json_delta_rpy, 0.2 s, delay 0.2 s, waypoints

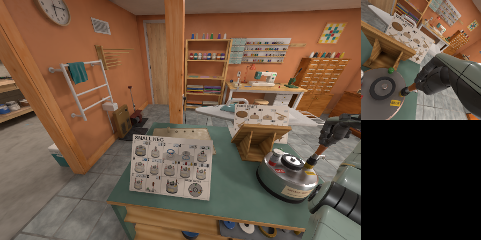R 771 370 304, 3 1 -100, 57 82 3, 0, tips 19 48 148, 30 60 150, 8 59 148, -13 50 72. Base. Head 78 30. Camera 43 86 661, 18 85 -50, 98 -21 0

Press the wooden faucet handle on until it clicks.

{"arm": {"position": {"x": 1.2, "y": 0.3, "z": -19.2}, "rotation": {"roll": -0.6, "pitch": 1.9, "yaw": -0.1}, "thumb": {"thumb_x": 0.9, "thumb_y": 6.0, "thumb_z": -1.4}, "index": {"index_x": -0.7, "index_y": -2.4, "index_z": -1.1}, "middle": {"middle_x": 0.0, "middle_y": -1.8, "middle_z": 0.9}, "ring": {"ring_x": 0.1, "ring_y": -0.5, "ring_z": 0.7}}, "base": {"forward": -0.1, "left": 0.0, "turn_left": -0.1}, "head": {"pan": -0.6, "tilt": 0.2}}
